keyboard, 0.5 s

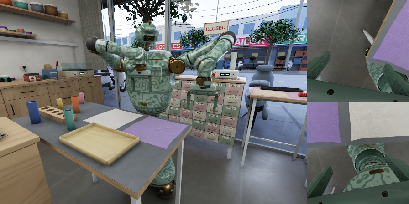R -77 179 904, 0 100 0, -92 0 38, 110. L 235 231 670, 0 100 0, -92 0 38, 110. Base. Camera 346, 0 28 96, 100 1 0

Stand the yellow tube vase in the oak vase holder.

B 18 -16 2.0
